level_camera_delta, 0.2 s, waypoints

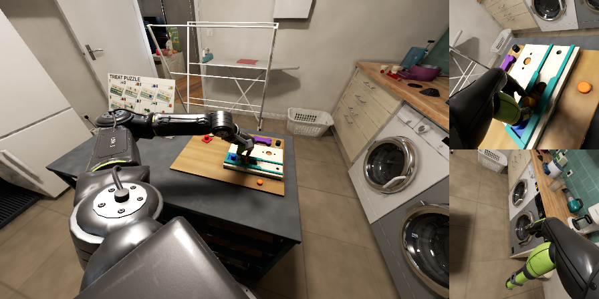R 474 162 -42, 0 100 0, 71 0 71, 96, tips 15 -12 123, 21 106 124, 4 106 125, -13 107 122, -28 104 102. L 83 441 444, 1 100 0, -77 1 -64, 8, tips 15 -29 124, 16 -60 125, 6 -45 63, -10 -43 56, -22 -42 51. Base. Head 45 42. Camera 507, 0 67 74, 100 0 0

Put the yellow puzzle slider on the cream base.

R500500500 L497500501500500500492t502480493i503519492m500500500r500500500l501501500 E500500
